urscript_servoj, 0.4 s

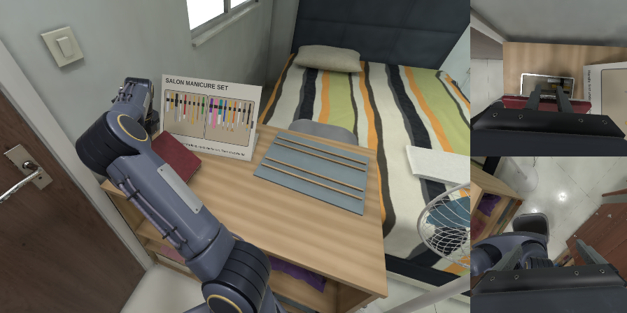R joints 24 -25 26 104 -9 98 -2, 239 -259 322, 0 0 -100, 0 -100 0, 110. L joints -45 -35 -114 62 -47 72 55, -64 769 135, -16 18 -97, 73 68 0, 30. Torso joints 443. Base. Head 67 44. Camera 1 77 660, 28 66 -70, 92 -39 0
servoj([0.4270, -0.4320, 0.4584, 1.8211, -0.1638, 1.7101, -0.0284]) # right
rq_move(0) # right
servoj([-0.7845, -0.6184, -1.9949, 1.0811, -0.8286, 1.2547, 0.9666]) # left
rq_move(186) # left
set_torso([0.443])
set_base([0.000, 0.000, 0.0000])
set_head([1.1736, 0.7733])

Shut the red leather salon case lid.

servoj([-0.8648, -0.7667, -2.0342, 0.9454, -0.8592, 1.2811, 0.9008]) # left
rq_move(255) # left
